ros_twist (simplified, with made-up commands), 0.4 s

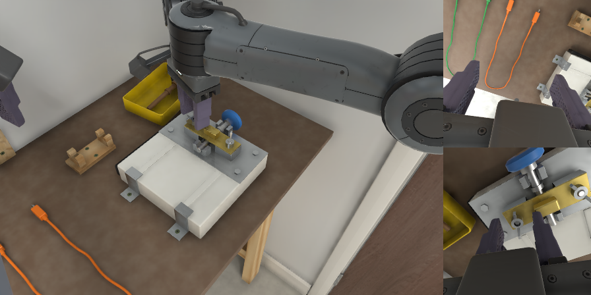R 522 -232 946, 0 0 -100, -95 30 0, 40. L 548 89 1122, 10 2 -99, 21 -98 0, 94. Camera 188 128 1412, 39 -53 -75, -79 -62 2

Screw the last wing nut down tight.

right_twist: {linear: {x: 0.035, y: 0.047, z: 0.003}, angular: {x: 0.00, y: 0.00, z: 0.14}}
right_gripper: {position: 0.040}
left_twist: {linear: {x: 0.000, y: 0.000, z: 0.000}, angular: {x: 0.00, y: 0.00, z: 0.00}}
left_gripper: {position: 0.094}
